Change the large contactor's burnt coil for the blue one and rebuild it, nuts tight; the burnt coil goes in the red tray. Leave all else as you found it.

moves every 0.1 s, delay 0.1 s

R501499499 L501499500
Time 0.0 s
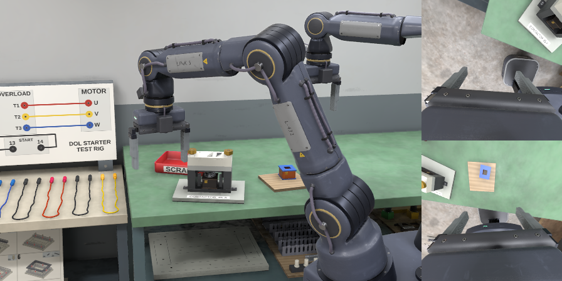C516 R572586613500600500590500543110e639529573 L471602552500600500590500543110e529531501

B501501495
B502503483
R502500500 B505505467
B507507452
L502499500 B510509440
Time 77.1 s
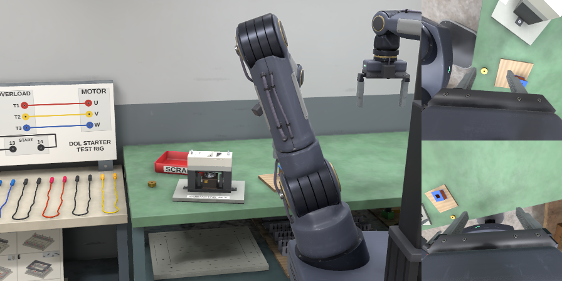C516 R622585631500600500600500503110e659528562 L548615600500600501465499594070e526528531

L451476505500510501500
L450481505500510501500
L449485505500511501500
L447489506500511501500
L447493506500512501500
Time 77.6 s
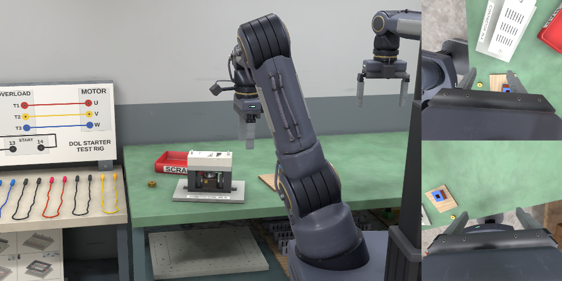C516 R622585631500600500600500502110e659528562 L521605603500600500483500599070e527528527

L452501505500513500500
L459509504500514500500
L474513502500512501500
L488513501501508501500
L496508500501504501500
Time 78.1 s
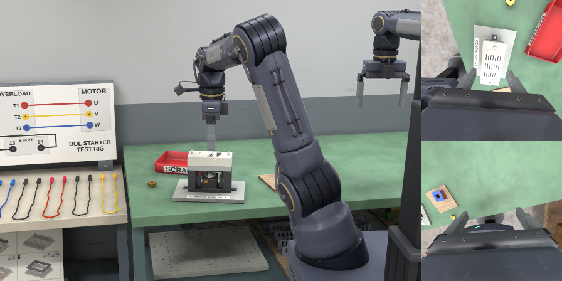C516 R622585631500600500600500503110e659528562 L500609606500600500506500600070e525528534

L500503499500502500500
L501499499
hold
L501500499
L502509499
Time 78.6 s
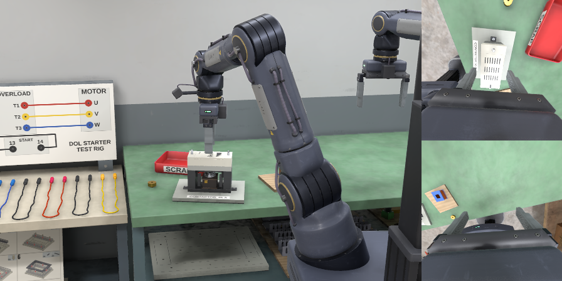C516 R622585631500600500600500503110e659528562 L500609606500600500508500600070e525528535

L502517499
L501519499
L501516499
L501510499
hold
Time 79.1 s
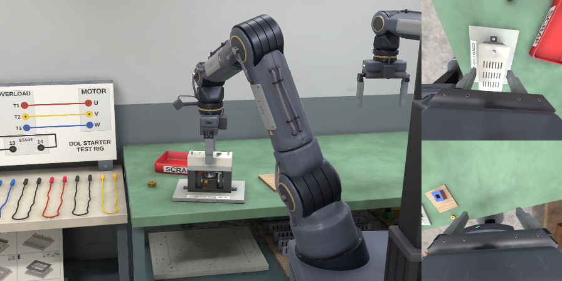C516 R622585631500600500600500503110e659528562 L500618606500600500508500600070e524529538

L500499499
L500498499500500501481
hold
hold
hold
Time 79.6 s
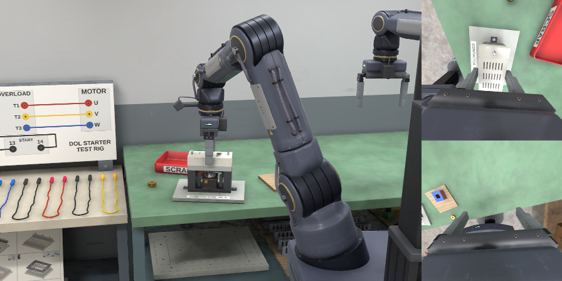C516 R622585631500600500600500503110e659528562 L500618606500600500508500600056e524529538

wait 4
L501493499
L501484499
L501473499
L502467500
L504470505
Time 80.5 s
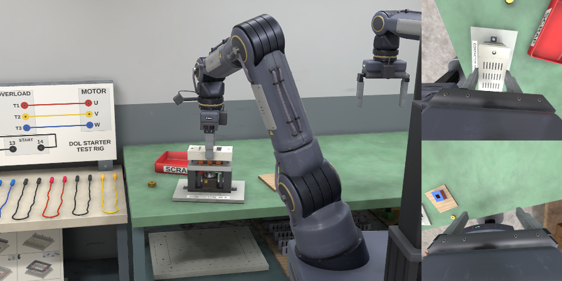C516 R622585631500600500600500503110e659528562 L500612606500600500508500600055e525529535

L507479513
L513492527
L518502538
L522511546
L522516547501500500500
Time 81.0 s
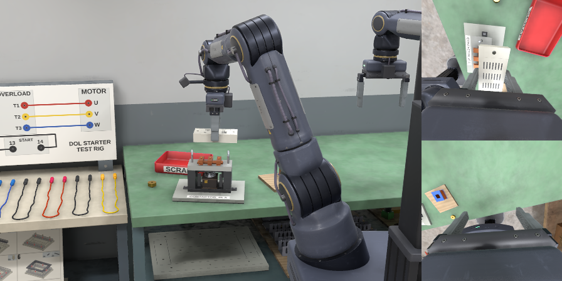C516 R622585631500600500600500502110e659528562 L506605619500600499508501600055e523531547

L522520546
L522522545
L521524544
L520525543
L521527543
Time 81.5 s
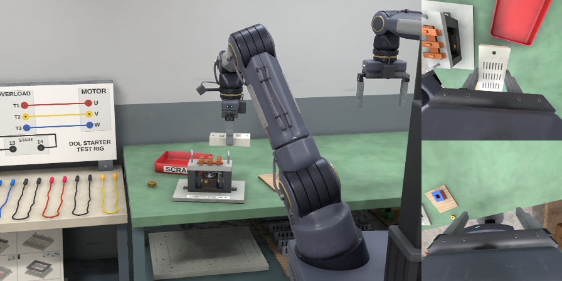C516 R622585631500600500600500503110e659528561 L517617644500600500508500600055e525539570

L520528542
L519530540
L516529535
L512524525
L507516513
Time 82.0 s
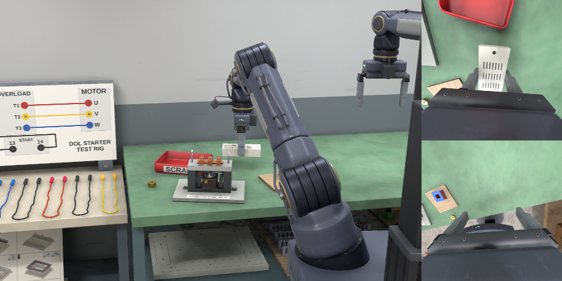C516 R622585631500600500600500502110e659527561 L527632664500600500508500600055e529552590

L502507504
hold
hold
hold
L501505499
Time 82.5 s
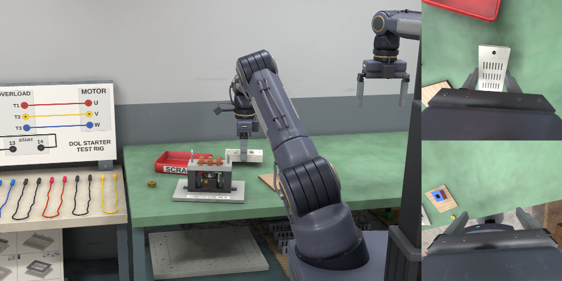C516 R622585631500600500600500503110e659527561 L527636667500600500508500600055e530554591

L501510499
L500511498
L500507499500500500514
L500503499
hold
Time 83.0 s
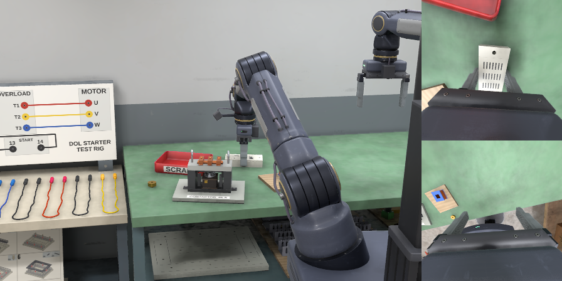C516 R622585631500600500600500502110e659527561 L527640667500600500508500600055e529555593

hold
hold
hold
L501499499
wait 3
L500493499
L500485499
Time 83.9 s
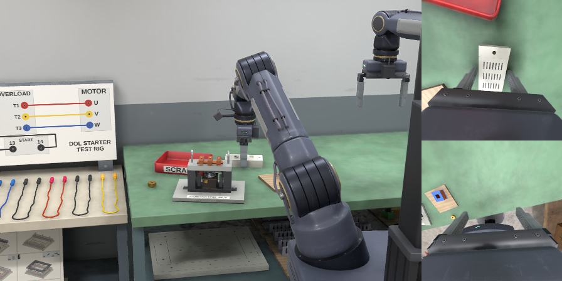C516 R622585631500600500600500503110e659527561 L527640667500600500508500600069e529555592

L501473499e498495495
L500464496
L493462483
L486463467
L481469457
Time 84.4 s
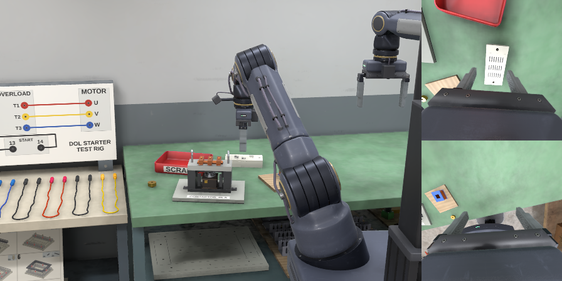C516 R622585631500600500600500503110e659527561 L525623660500600500508500600069e527546583

L480475455
L479480454
L479483452
L479486450
L479488449
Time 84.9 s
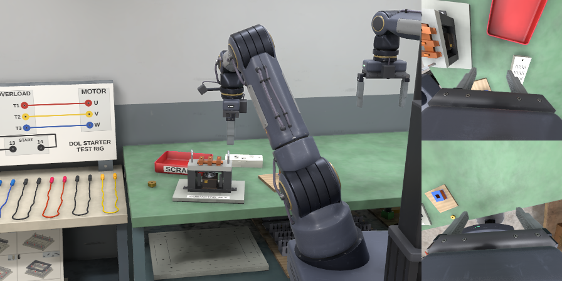C516 R622585631500600500600500503110e659527561 L514613636500600501508499600069e523534560

L479490449
L479494451
L479498453
L481501456
L487505468
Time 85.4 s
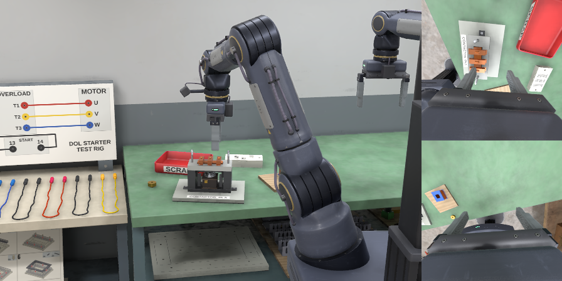C516 R622585631500600500600500503110e659528562 L503610611500600501508499600069e524529538

L492508481
L497506492
hold
hold
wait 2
L501509499
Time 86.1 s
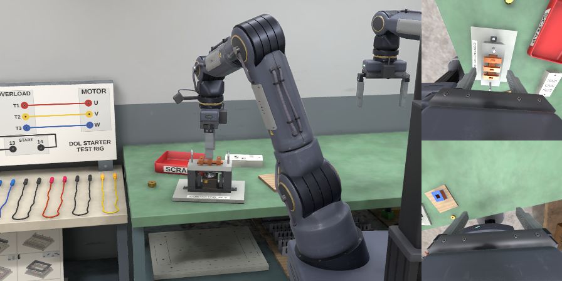C516 R622585631500600500600500502110e659528562 L500613606500600500508500600069e525529536

L501519499
L500522499
L500519499
L501511499
hold
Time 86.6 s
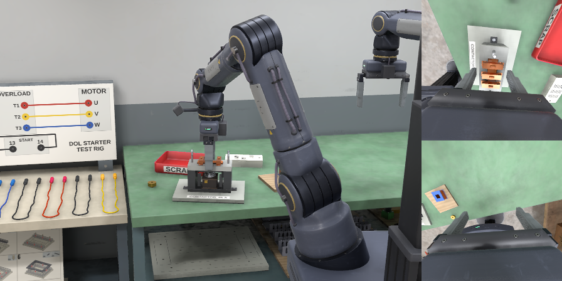C516 R622585631500600500600500503110e659528562 L500622606500600500508500600069e524529539

hold
L501499499500500500481
hold
hold
hold
hold
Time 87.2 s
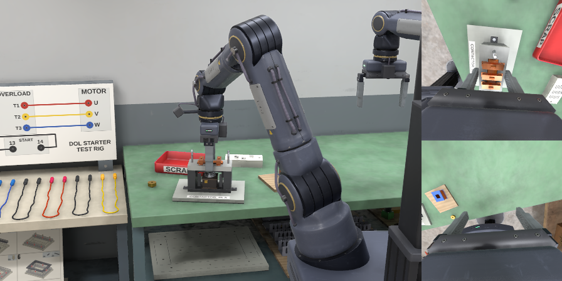C516 R622585631500600500600500502110e659528562 L500622606500600500508500600055e524529539

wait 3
L501497499
L500494499
L500488500
L501482500
L501476499
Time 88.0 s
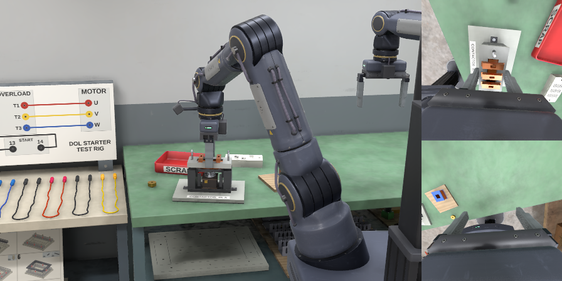C516 R622585631500600500600500502110e659528562 L500619606500600500508500600055e524529539

L501472499
L501470499
L501472500
L503478503
L505485507
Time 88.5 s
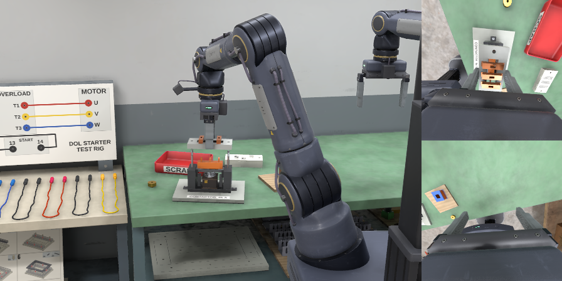C516 R622585631500600500600500503110e659528562 L500606606500600500508500600055e525528534

L508492512
L510497517
L512502521
L513506523
L513510522
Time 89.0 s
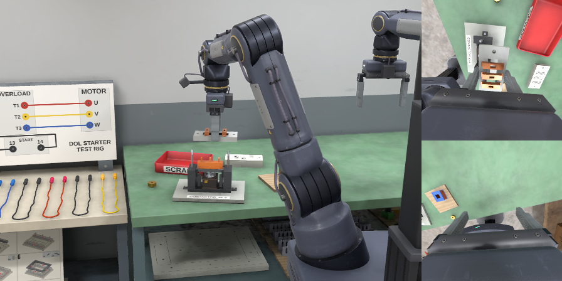C516 R622585631500600500600500502110e659528562 L505605616500600499508501600055e524529542

L513512521
L512514520
L511515519
L511516518
L511517518
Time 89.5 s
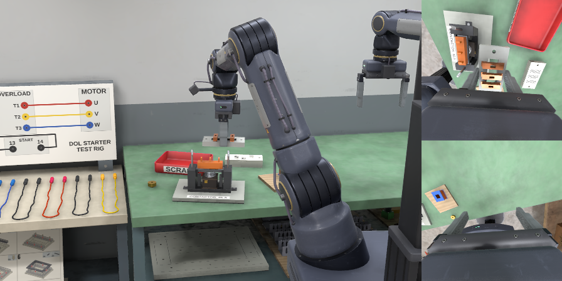C516 R622585631500600500600500503110e659528561 L511612626500600499508501600055e523531551

L511519517
L510519516
L509520514
L508522514
L507522512
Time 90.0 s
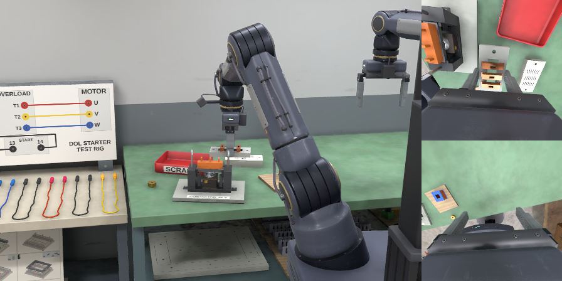C516 R622585631500600500600500502110e659527561 L516623635500600499508501600055e523535562

L506523510e496510517
L505522507
L503520504
L502514501
L501508499
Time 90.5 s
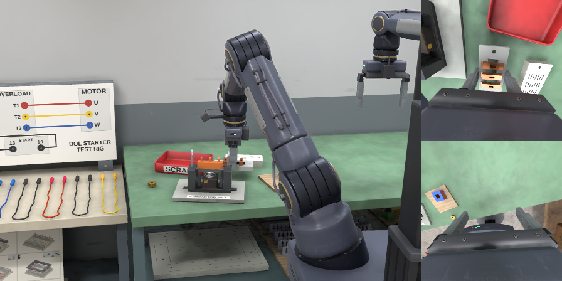C516 R622585631500600500600500503110e659527561 L518636640500600500508500600055e522540571

L501502499
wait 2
L500499499
hold
L500500499
L501503499
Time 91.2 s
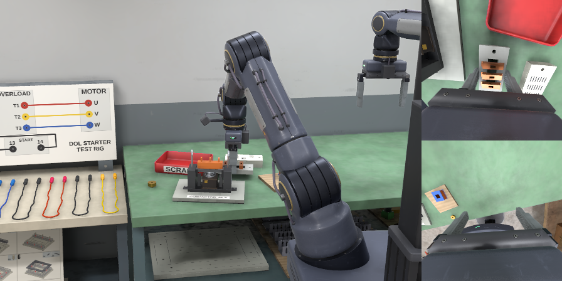C516 R622585631500600500600500503110e659527561 L518637640500600500508500600055e522540571

L501506499
L501508499
L500507499
L500505499
L501502499500500500515
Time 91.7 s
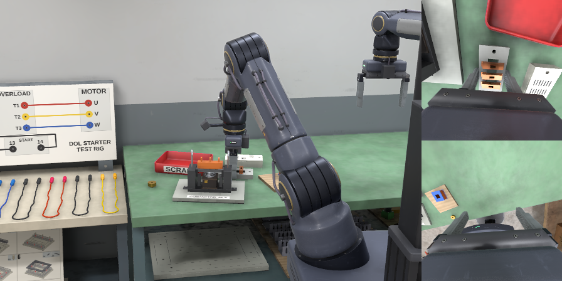C516 R622585631500600500600500503110e659527561 L518641640500600500508500600055e522541572

L501500499
hold
hold
hold
hold
hold
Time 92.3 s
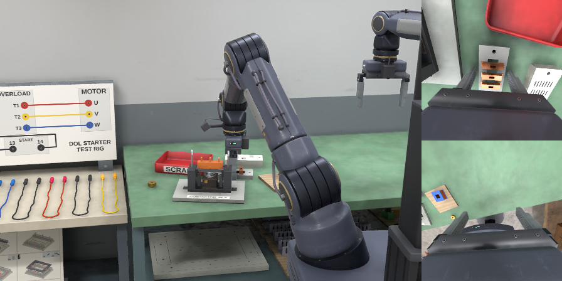C516 R622585631500600500600500503110e659527561 L518641640500600500508500600070e522542573

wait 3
L501499499
hold
hold
L501491499
L501482499500500500463
L501466499
L500454498
L496447490
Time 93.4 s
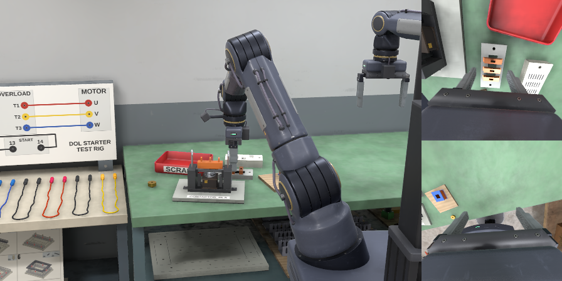C516 R622585631500600500600500503110e659527561 L518629639500600500508500600063e523538568

L491447481
L485452471
L482461463500500500500
L478473455
L476484452
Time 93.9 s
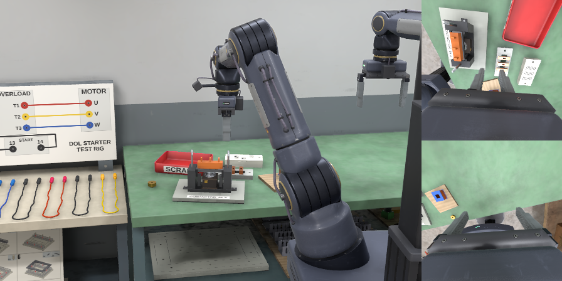C516 R622585631500600500600500503110e659527561 L511607626500600500508500600033e523532553

L476498453
L478509457
L485515470
L494515485
L499510495
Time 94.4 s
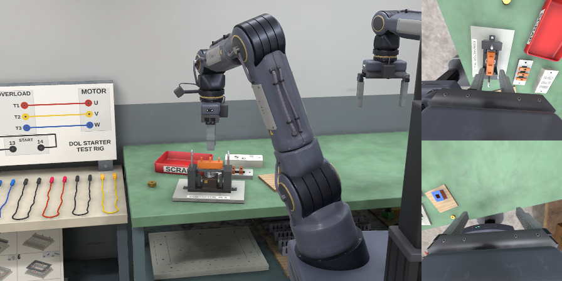C516 R622585630500600500600500503110e659527562 L501610606500600500508500600033e525528535

hold
hold
hold
L500504499
L500511499
L501519499
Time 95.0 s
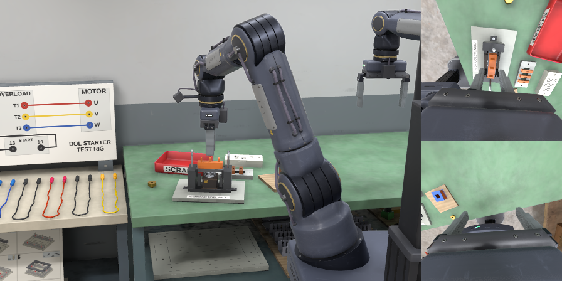C516 R622585631500600500600500503110e659527562 L500614606500600500508500600033e525529536

L501522499
L501518499
L500512499
hold
L501501499
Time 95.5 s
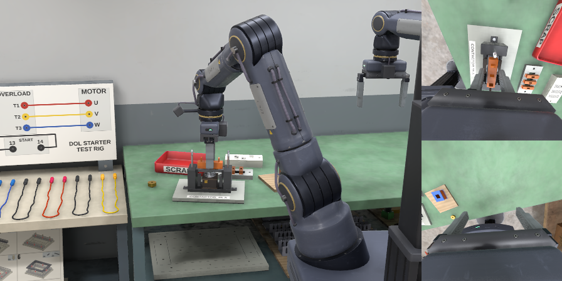C516 R622585631500600500600500503110e659527562 L500622606500600500508500600033e524529539

hold
L501499500500500500481
hold
hold
hold
hold
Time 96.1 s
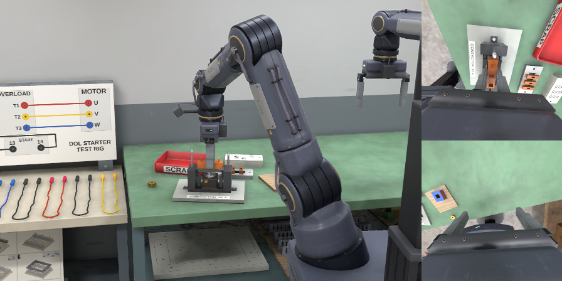C516 R622585631500600500600500503110e659527562 L500622606500600500508500600019e524529539

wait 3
L501493499
L501484499
L501470499
L501459499
L501458499
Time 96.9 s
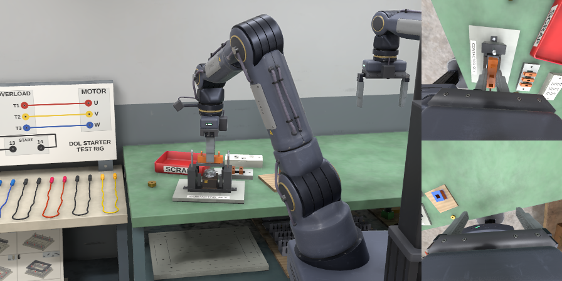C516 R622585631500600500600500503110e659527562 L500614606500600500508500600019e525528535

L499464497
L491478490
L482492480
L473507471
L470518468
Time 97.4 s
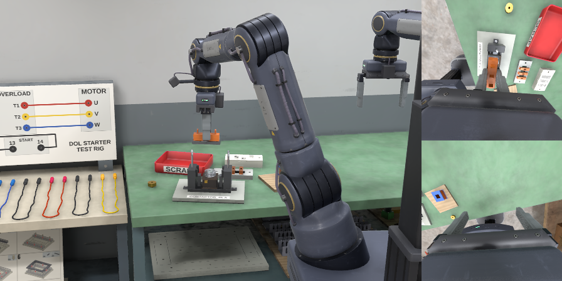C516 R622585631500600500600500503110e659527562 L497601602500600500508500600019e526528531

L469526468
L471531469
L473535471
L475538472
L479538477
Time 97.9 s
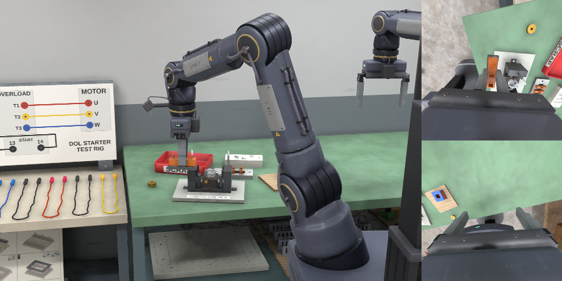C516 R622585631500600500600500502110e659527562 L479618585501600500508500600019e526528531

L483537481
L490529488
L496519494
L500509498
hold
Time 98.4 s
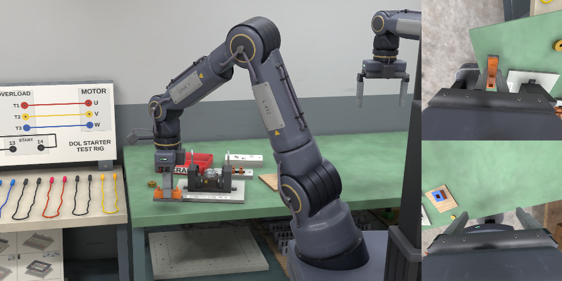C516 R622585631500600500600500503110e659527562 L473634578500600500508500600019e522530538

hold
hold
L501504499
L501509499
L501510499
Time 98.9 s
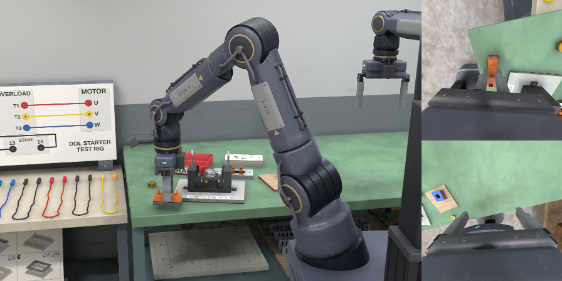C516 R622585631500600500600500503110e659527562 L473636578500600500508500600019e521530539

L501508499501499500515
L501504499
L500500499500500501500
hold
hold
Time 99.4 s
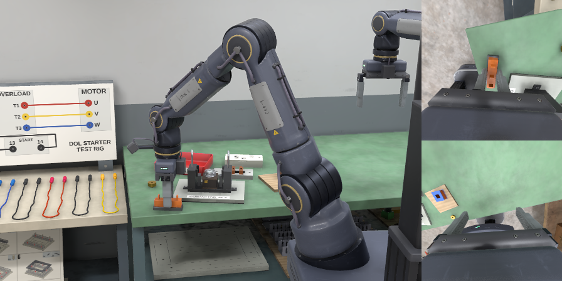C516 R622585631500600500600500502110e659527562 L473639578500600500508500600034e521531540

hold
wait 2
L501492500
L501483499500500500512
L501468499
L503457501
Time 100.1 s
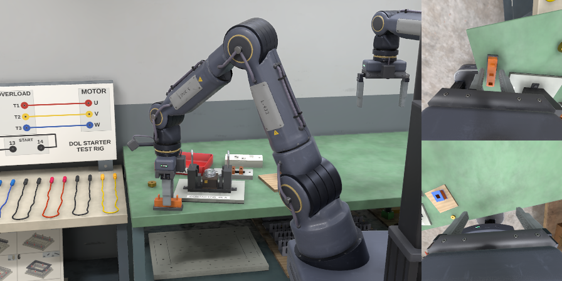C516 R622585631500600500600500503110e659527562 L473636578500600500507500600034e522530538

L510451509
L519451517
L526456524
L530463529
L534472533
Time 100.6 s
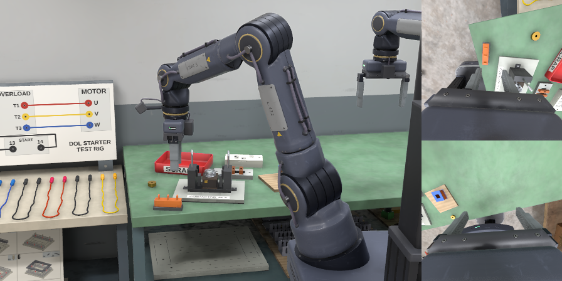C516 R622585631500600500600500503110e659528562 L479612584499600500508500600046e527527528

L536482535
L535497533
L530512528
L523529521
L515538514
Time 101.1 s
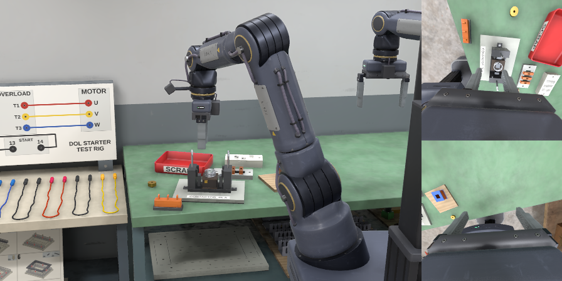C516 R622585631500600500600500502110e659527562 L498608603499600500508500600046e525528534

L508534506
L503523501
L501510499
L501503499
hold
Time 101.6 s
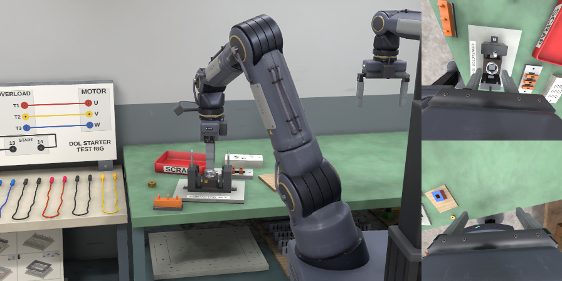C516 R622585631500600500600500503110e659527562 L500621606500600500508500600046e524529539

hold
L501506499
L501514499
L500517499
L500514499
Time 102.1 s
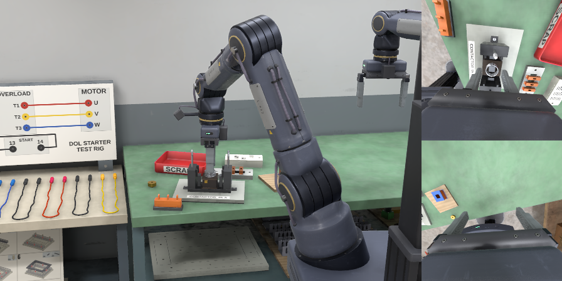C516 R622585631500600500600500502110e659527562 L501625606500600500508500600046e524529540

L501507500
hold
hold
L501499499500500500482
hold
hold
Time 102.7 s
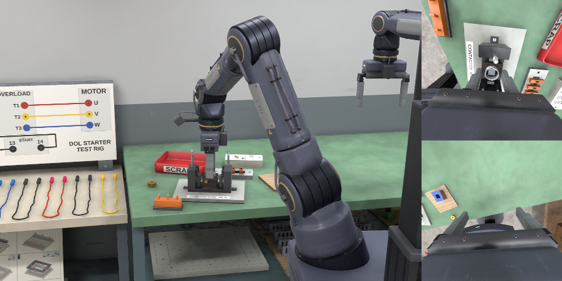C516 R622585631500600500600500503110e659527562 L500628606500600500507500600046e523530542

hold
hold
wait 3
L501493499
L501485499
L502471499
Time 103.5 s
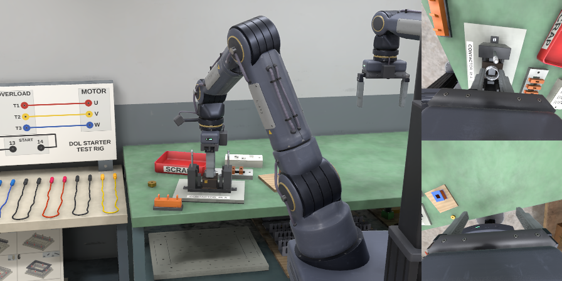C516 R622585631500600500600500503110e659527562 L501627606500600500507500600031e523530542

L504459498
L510453497
L517453495
L525462494
L531475492
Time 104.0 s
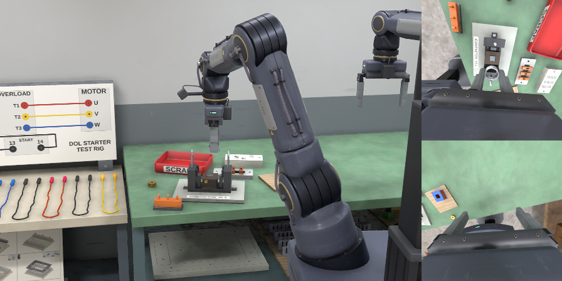C516 R622585631500600500600500503110e659527562 L506605605500600500507500600031e526528530

L537494491
L542509490
L541524490
L537535491
L530542493
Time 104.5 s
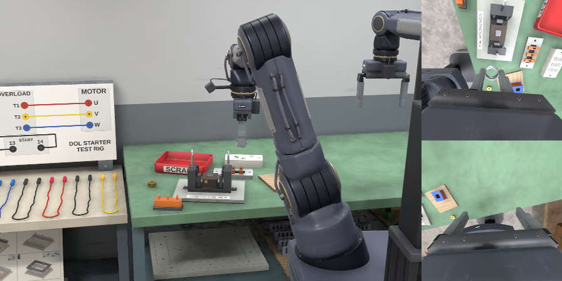C516 R622585631500600500600500502110e659527562 L523607601499600500507500600031e527528525

L524546494
L517547495
L511544496
L506534498
L502522499
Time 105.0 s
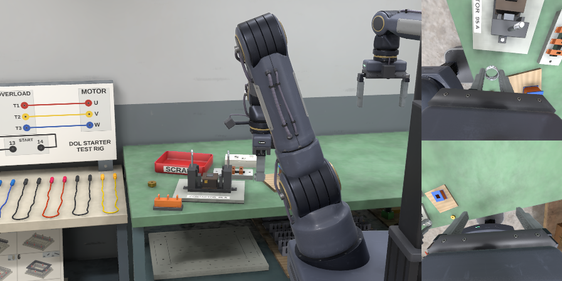C516 R622585631500600500600500503110e659527562 L535630598500600499507501600031e526528534

L501509499
hold
L500499499
hold
L500500499
L501505499
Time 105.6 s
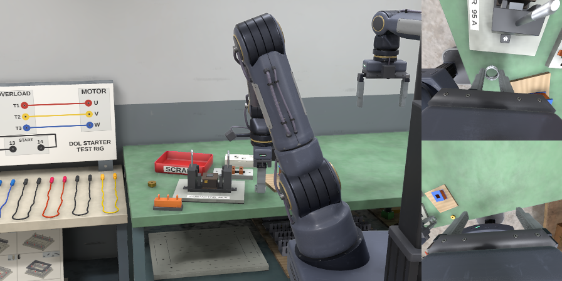C516 R622585631500600500600500503110e659527562 L535636598500600500507500600031e525528538

L501510499
L500511499
L500508499501500500514
L500504499
hold
